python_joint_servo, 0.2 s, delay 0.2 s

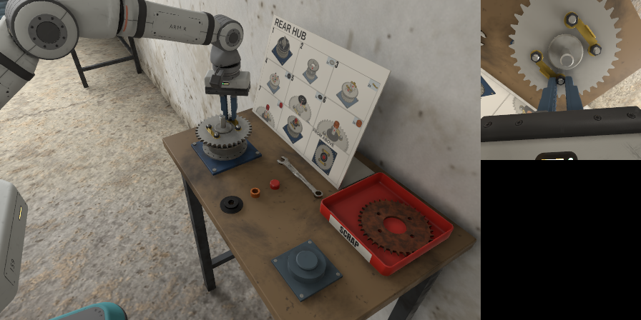R joints -13 52 60 0 69 134, 735 162 96, -1 0 -100, -86 51 1, 12. Torso joints 483. Base. Camera 498 -594 605, 25 72 -65, 93 -36 -4
arm.servo_j([-0.235, 0.904, 1.044, 0.005, 1.199, 2.335])
arm.gripper.move(0.012)
torso.move(0.483)
base.move(0.000, 0.000, 0.000)

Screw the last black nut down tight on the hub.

arm.servo_j([-0.237, 0.902, 1.047, 0.001, 1.200, 1.904])
arm.gripper.move(0.027)
